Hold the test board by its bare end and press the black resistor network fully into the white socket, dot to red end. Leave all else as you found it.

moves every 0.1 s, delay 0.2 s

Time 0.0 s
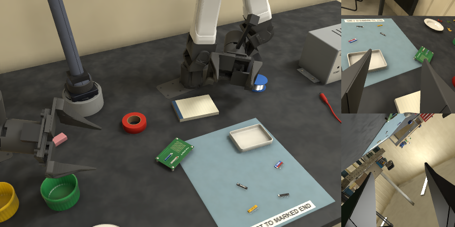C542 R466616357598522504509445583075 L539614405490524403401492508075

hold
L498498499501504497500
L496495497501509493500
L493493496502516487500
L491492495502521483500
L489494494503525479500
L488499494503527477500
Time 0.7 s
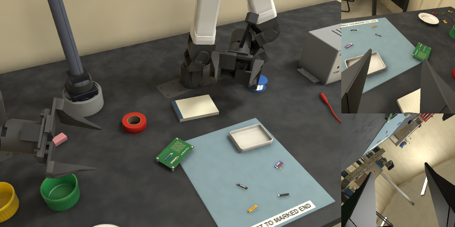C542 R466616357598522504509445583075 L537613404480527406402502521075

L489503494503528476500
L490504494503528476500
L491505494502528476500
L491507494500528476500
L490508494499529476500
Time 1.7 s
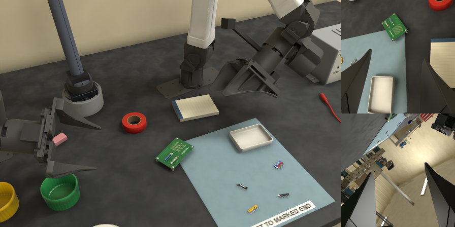C542 R466616357598522504509445583075 L527616396440558445477553582075

L493506492493529477500
L494505491492529478500
L494505490490529478500
L495506489489529479500
L495506489488529479500
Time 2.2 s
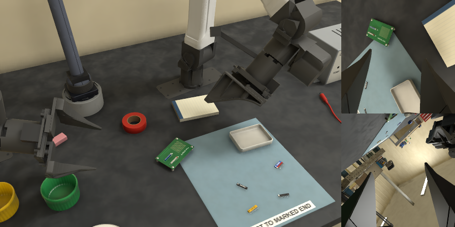C542 R466616357598522504509445583075 L522619393442574467534559573075

L495505489488530479500
L495504489487529480500
L496504488487529481500
L495505489487529482500
L493507490487529482500
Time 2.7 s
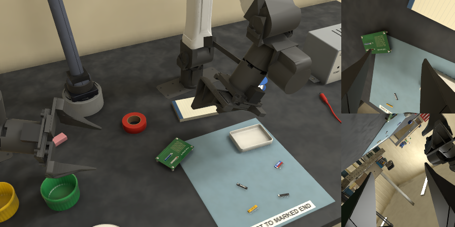C542 R466616357598522504509445583075 L518623389453586479578551536075

L492507490486528483500
L492508491485528484500
L493509491485528485500
L493508491485529485500
L493507490486528485500
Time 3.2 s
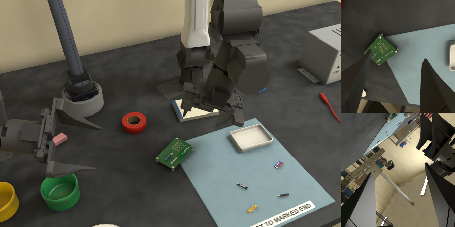C542 R466616357598522504509445583075 L513626384468592479594529485075

L494506490486525486500
L495505492488520489500
L496505494491516492500
L497504496494510495500
hold
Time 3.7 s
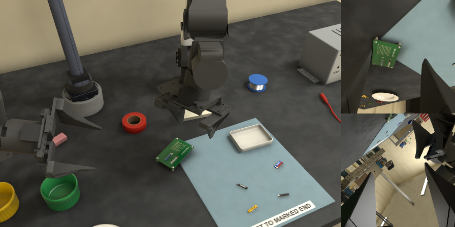C542 R466616357598522504509445583075 L510629380477593471583503445075

L500500499498502498500
hold
hold
L494502499496500503492
L488505498493500508500
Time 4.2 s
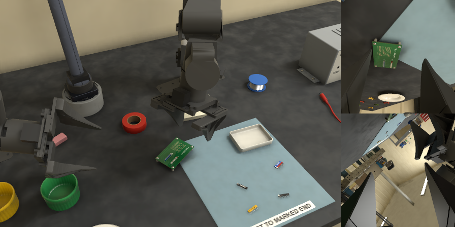C542 R466616357598522504509445583075 L509630379478593470580500440075

L482508498490499511500
L480511496489499512500
L484515496492499509500
L488518496497499506500
L493516496499499502500
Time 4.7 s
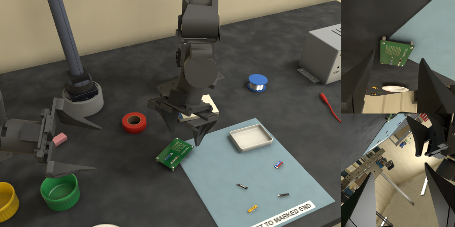C542 R466616357598522504509445583075 L503634378466585459581504441067

L497514497
L499509499
hold
hold
L500502501500500500495
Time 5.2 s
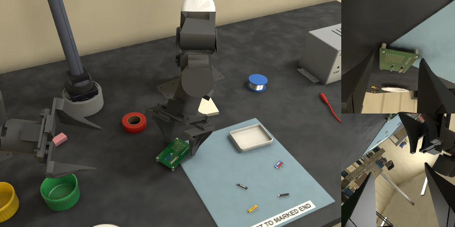C542 R466616357598522504509445583075 L501639376465583456581504442067

L500500500
hold
L500500500500500500495
hold
L499500500500500500495
hold
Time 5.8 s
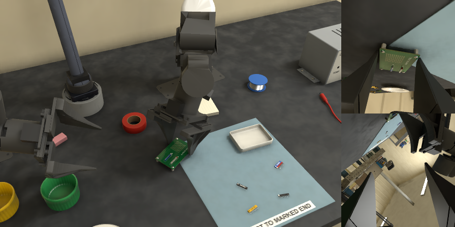C542 R466616357598522504509445583075 L501638376465583456581504442057

L500500500500500500495
hold
L500499500500500500495
L499498501500496500500
L497495502500492500500
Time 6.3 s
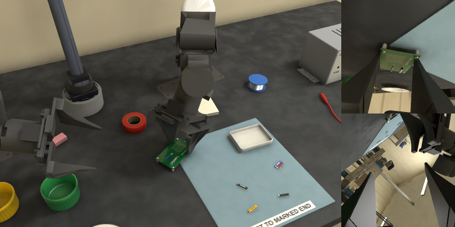C542 R466616357598522504509445583075 L501638376465583456581504442049

L497492500499484501500
L496492499499478501500
L495495498500471502500
L494498498500467502500
L495501498501465502500
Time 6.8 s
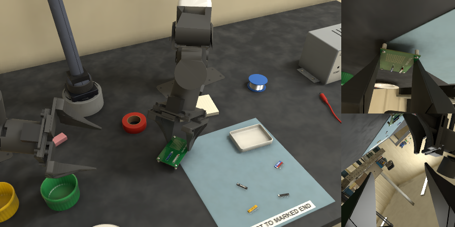C542 R466616357598522504509445583075 L500636376473583451591505458049

L495502498502464501500
L495503497503464501500
L495502495502465501500
L495500493501464501500
L496499492500464501500
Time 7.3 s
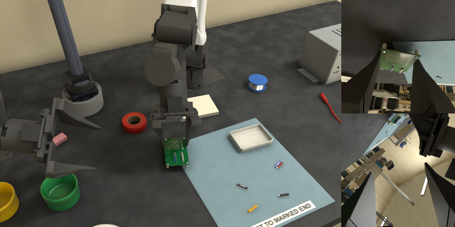C542 R466616357598522504509445583075 L498637376502585447598508516049

L497500492501464501500
L498501492501463500500
L498501491502463500500
L500501491501463499500
L503502491501463499500
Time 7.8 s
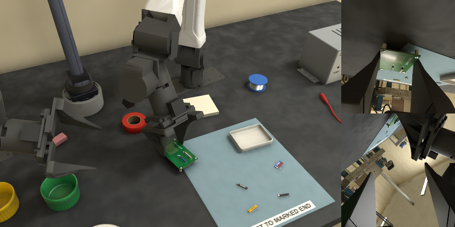C542 R466616357598522504509445583075 L496638373529587459570509570049

L504504491502464499500
L502506493502471500500
L501507496502479501500
L501506498501486501500
L500505498501491500500
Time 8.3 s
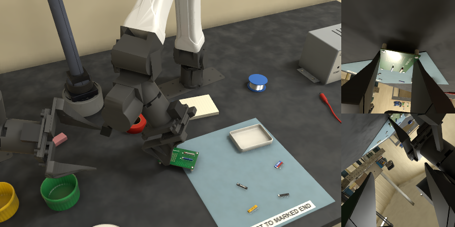C542 R466616357598522504509445583075 L496640370545588484519507598049

hold
hold
L499502500501499500519
L499501501500500500500
L499501500
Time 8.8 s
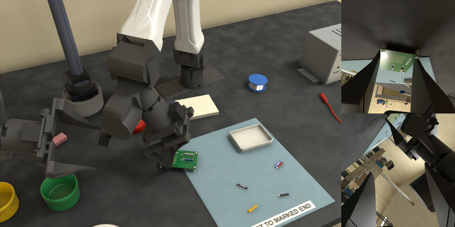C542 R466616357598522504509445583075 L496641369546588490507507599049

L501501503501500500500
L503495502501501500500
L506489500500503499500
L509483497498508499500
L512479493496513499500
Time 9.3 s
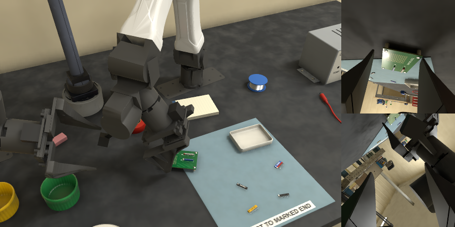C542 R466616357598522504509445583075 L496641368546588489508508599068

L517481491495522499500
R501501500500500501500 L521487491495530499467
R505505503497499504500 L523492489495534498500
R510509506494499509500 L521494487494535497500
R518511510489497513500 L521494487494536496500
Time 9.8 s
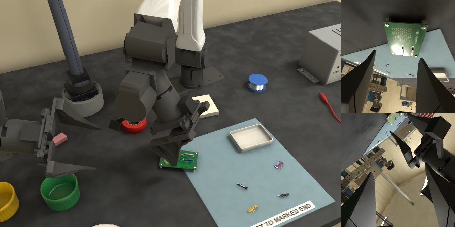C542 R466616357597522504509445583075 L503634365542586472536512593052

R524512513486496516500 L521493488494536496500
R526515515484496518500 L521492488494535496500
R525518518483496520500 L522493488494535496500
R524518518483496520500 L522495488494534496500
R523518518483495520500 L522498488495534496500
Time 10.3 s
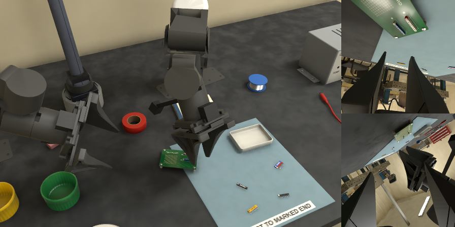C542 R473622361592540503514459590075 L512632360525581448579514560035

R521516516484495519500 L522500489495534496500
R519515515485496517500 L523504490496534496500
R516512513488497514500 L523506491497532497500
R512509510491497510500 L522505491498530498500
R507505506 L520505492498527498500
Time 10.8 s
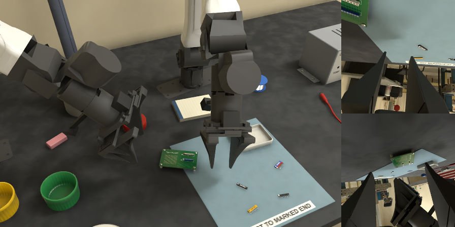C542 R485630370573568494515492598075 L524632355492576436600509498035

L517505492498524498500
R501501501 L513505494498519499500
L509503495499513500500
L505502497500507500500
hold
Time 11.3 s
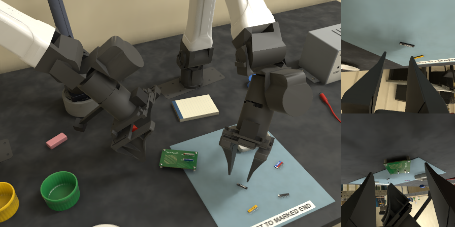C542 R488632373568573491514500599075 L533634352468575441590503456035

hold
hold
L500505500500499502496
L499509500499498502500
L499513499499498502500
L498514500499498503500
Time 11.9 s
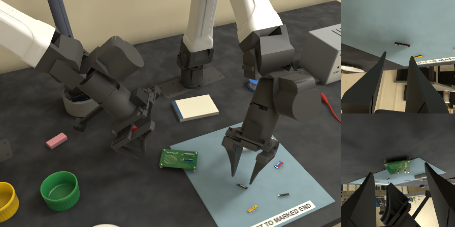C542 R488632373568573491514500599075 L534635351465574443587503451033

L499512500499498503500
L499510501499498502500
hold
hold
hold
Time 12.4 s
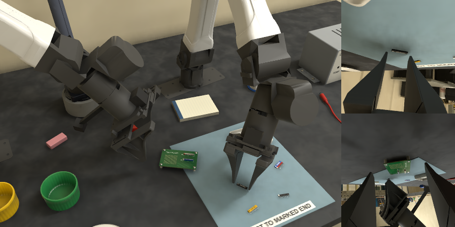C542 R488632373568573491514500599075 L535638350466572439588502453031

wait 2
L500505501501499501496
L502505500
hold
L501506501502499500500
L500513506505499501500
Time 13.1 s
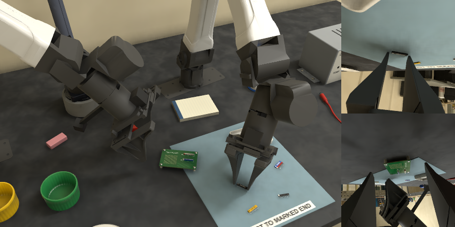C542 R488632373568573491514500599075 L535639350466571439589502454027

L500519512508498501500
L499520513509498501500
L500520513
hold
L499520513
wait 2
L499522515510498501500
L499523516510498501497
hold
L499523516
L499523516510498501497
hold
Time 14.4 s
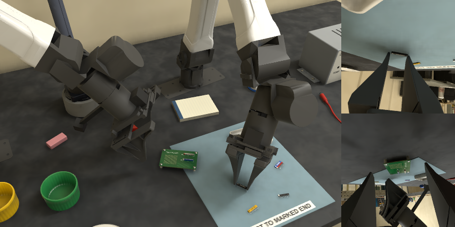C542 R488632373568573491514500599075 L535639350466572439589503454024

hold
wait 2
R501501500499500501495 L497505508507498500495
L495489502505498498500
R501500500499500501496 L492480504507496497500
L489474506510495495500
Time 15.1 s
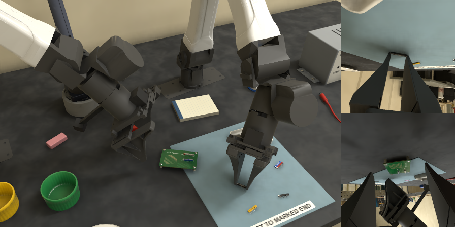C542 R488632373568573491514500599075 L534639350466572439589503454022

L483477509517493493500
R501501500 L477485512524490492500
L473491517528489491500
R502502500499500500500 L473497522530489491500
R506506499499502497500 L472500525531489491500
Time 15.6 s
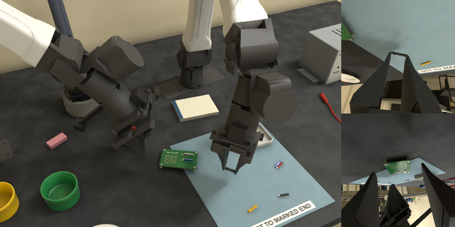C542 R488632373568573491514500599066 L526633355477588458593508465022

R511511499500504493500 L472501524530489491500
R514517497500505490500 L476503520526490492500
R515519496500505489500 L482505516521492493500
R515514495499503492500 L486507512517494494500
R514508496500502495500 L489508509513496495500
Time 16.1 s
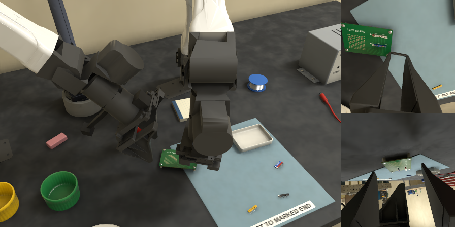C542 R493634372574566488517498598066 L513632366494600502599506486022

R509506498500500498500 L492508507510497496500
R506505498 L495507506507498497500
R505503498500500500500
L499502501
hold
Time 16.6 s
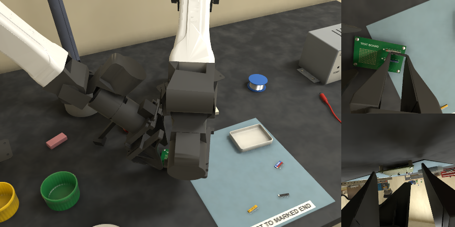C542 R497638371579560486519497598066 L508636370499598520600502494022

hold
hold
R503499500500500499495 L499502501504499499500
R501500501500500500500 L497503501506499499500
R500500500500500500495 L496504501508499499500
L496504501509499499500
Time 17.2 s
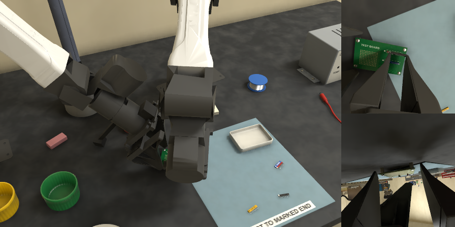C542 R497638371578560486519497598062 L507636371499598522600502495022

R500500500500500500495 L497504501509499499500
L497503501509499499500
R500500500500500500495 L496503501508499500500
L496503501507499500500
R500500499500500500495
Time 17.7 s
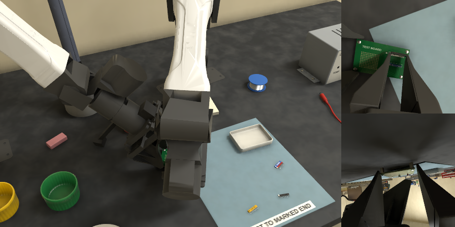C542 R497638371578561486519497598049 L506638371500594535600501496022

L497501501
L497500501502500500500
hold
hold
hold
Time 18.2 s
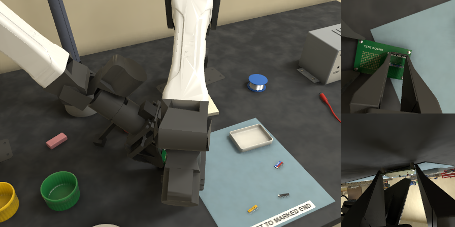C542 R497638371578561486519497598049 L506639371500592539600501496022

R493509500500500504500 L500504499501499500500
R487517500500500508500 L502506497500499500500
R487518498499500508500 L501506496
R487518498 L501505496499499500500
hold
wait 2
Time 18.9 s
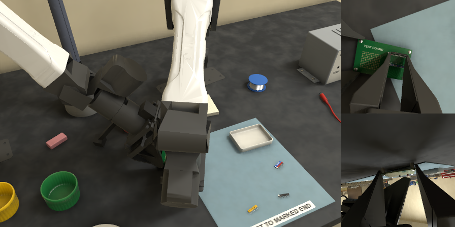C542 R497639372578561486519498598049 L506639371500592538600501497022

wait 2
L500504499501501500500
L500504500502501500500
L501504500502501500500
L501503501
L501504502503501500500
L501504504504501500500
L502504504
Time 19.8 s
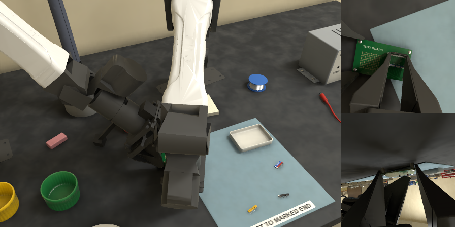C542 R497639371578561486519497598049 L506640371500592539600501496022

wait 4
L501499501501500500500
L500494499500500500500
L500491498499500501500
L501491496498500501500
L500494497497501502500
L500497497496501503500
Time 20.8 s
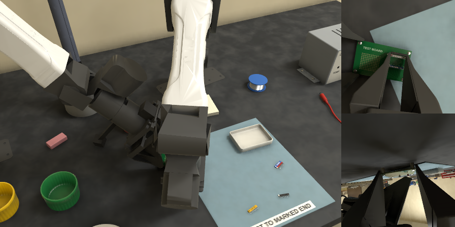C542 R497639371578561486519498598049 L506639371500591540600502496022

L500498498
L500498499
hold
hold
hold
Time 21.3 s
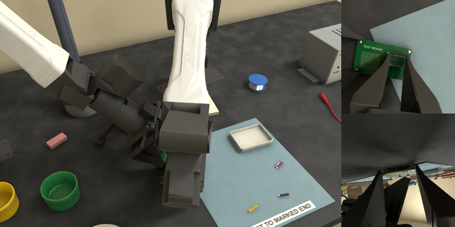C542 R497639371578561486519498598049 L506639371499592539600503495022

L499500500500499500500
L499502500501499499500
L500503500502498499500
L501505499
L499509492498500500500
L499512486495500500500
L499511485494499501500
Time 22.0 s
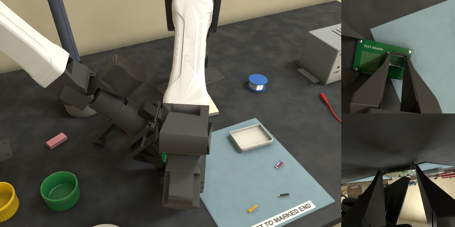C542 R497639371578561486519498598049 L506640371499592539600502496022

L498511485
hold
hold
hold
L499507494499500500500
L500503502503500500500
L500502504503500500500
L499502503503500500500
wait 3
L500505492497500501500
L499507482493500501500
L498508481492500501500
L498508481
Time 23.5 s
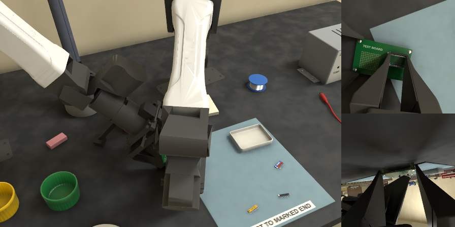C542 R497639371578561486519498598049 L506640371499592540600502496022

R487518500500499508500
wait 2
L499504490496500500510
L499500496498500500507
L499499496494500501500
L497498496489501503500
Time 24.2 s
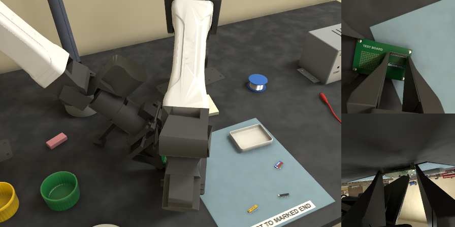C542 R497639371578561486520498598049 L506640370500592539600502496026

L498497497483502503500
L498496497480503504500
L498495497478503504500
L498495497479502503500
L499496499482502503500
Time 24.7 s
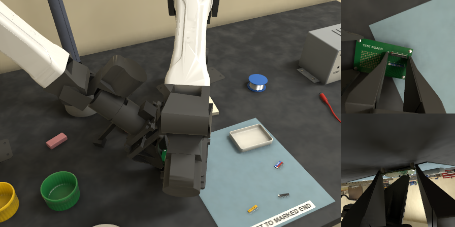C542 R497639371578561486520498598049 L506640370498596527600504494029

L499496500487502503500
L499497500492502502500
L499498500496501501500
hold
hold
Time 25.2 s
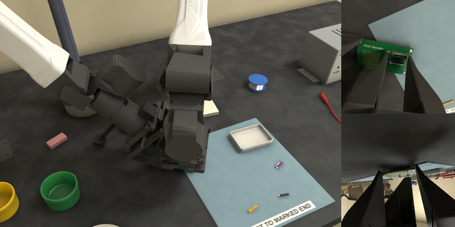C542 R497639371578561486520498598049 L506638369495600500599505490029

hold
L499495498
L500493497498500500500
L500493496497500500500
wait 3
L500496498498500500471
L500497498499500500500
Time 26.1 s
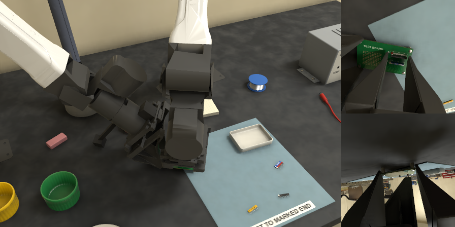C542 R497639371578561486520498598049 L506638369495600500599505490029

L500497499
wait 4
L499506496
L499514494
L500519493
L500525492
L499530491499500501500
L499534490
L499535490
hold
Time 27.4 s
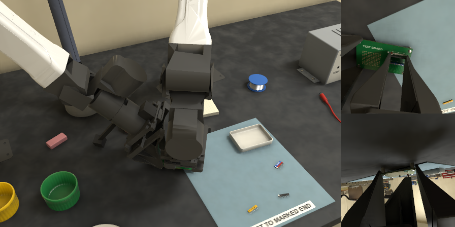C542 R497639371578561486520498598049 L506639369495600500599505490022

hold
R482523501500499511500 L499521493
R478527500500499513500 L500508496499500500500
R478528499 L500498499
L500491501
L500490500
L500491500499500500500
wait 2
R488515500500499507521 L500494500499500500514
R497504500500500501500 L499496499
R499502501500500500500
R497502500 L500495500
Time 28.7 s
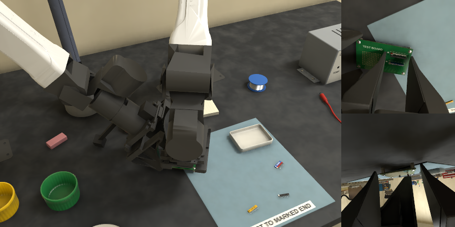C542 R497639371578561485520498598070 L506638369495600500599505490036

R491502500 L501489499
R485500501500501502500 L502483498498500500500
R481493501 L503476497496500501500
R477487502 L505472498493500502500
R473477504 L511469500487500502500
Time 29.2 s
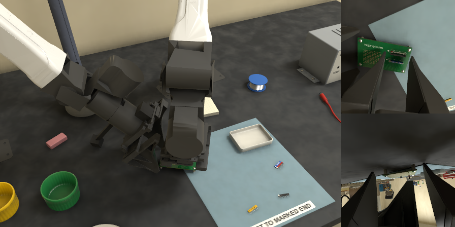C542 R494639371578561485521498598070 L506636370495600500599505490036

R470471505500500500500 L516467503481500503500
R473472505 L520468507479501503500
R478480503 L520472507480501503500
R485491501 L516478504483501502500
R490498500 L511484502487501502500
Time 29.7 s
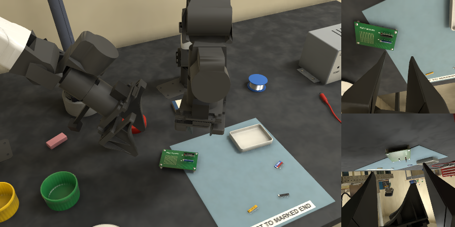C542 R485628373578560485520498598070 L513623370492597478599505489036

L506491500492501502500
hold
hold
L500498500498500500500
hold
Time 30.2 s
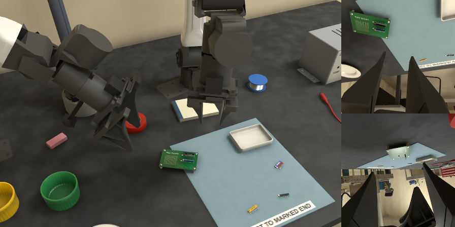C542 R482625373578561486520498598070 L518616371490592462599506488036

hold
hold
hold
hold
hold
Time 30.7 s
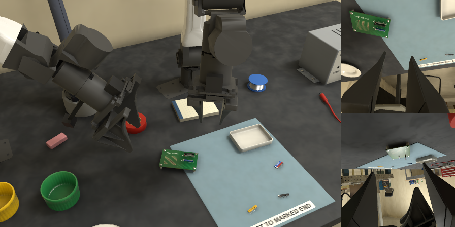C542 R482625373578561486520498598070 L518616371490592462599506488036

hold
hold
hold
hold
hold
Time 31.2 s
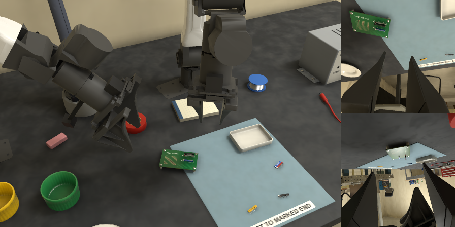C542 R482625373578561486520498598070 L518616371490592462599506488036

done
